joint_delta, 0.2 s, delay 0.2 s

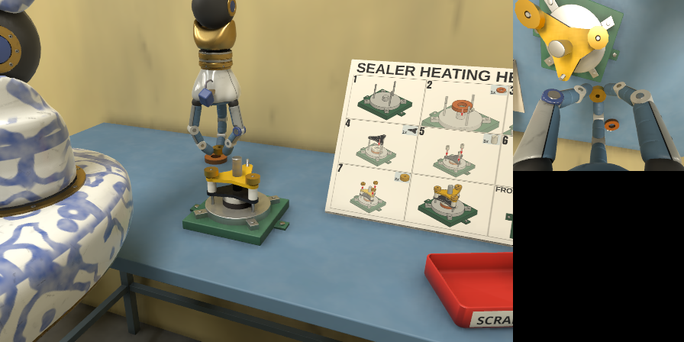R joints 26 28 15 123 -13 32 -78, 428 -87 116, -1 0 -100, 24 97 0, 20, tips 0 -19 146, 16 9 146, -15 9 146. Torso joints 584. Base. Camera -280 -458 404, 85 35 -39, 38 -92 0

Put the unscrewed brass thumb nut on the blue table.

R333582431510511400747484t500510496i489493495m509493495 B500500500
